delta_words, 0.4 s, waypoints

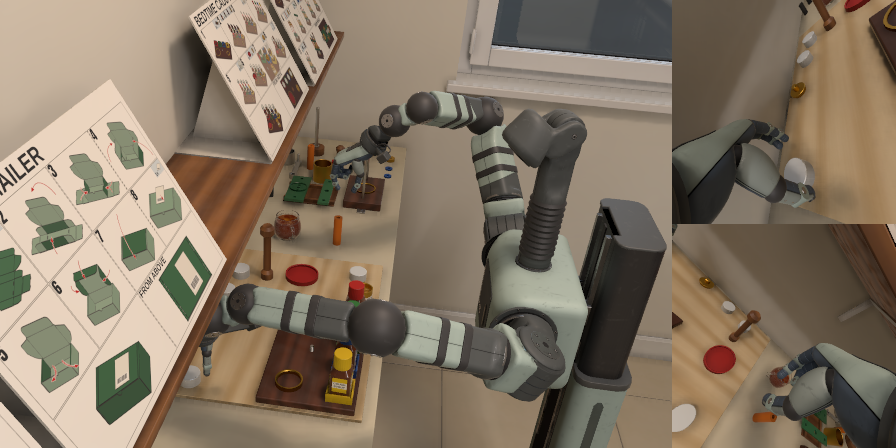R 66 746 1446, 0 100 -1, -96 0 26, 15, tips 13 20 104, 13 58 105, 5 37 62, -8 34 55. L -214 918 1028, 0 100 1, 56 1 -83, 62, tips 12 -2 104, 20 -77 105, 5 -77 105, -8 -34 56. Base. Camera 977, 3 51 86, 100 -6 0

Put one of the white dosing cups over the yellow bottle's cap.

R right 0 tipaway 0 open 1t500500500i500500500m500500500r500500500 L left 17 down 6 near 10 ccw 3 open 1t500499500i500500500m500500500r500500499 B500500500
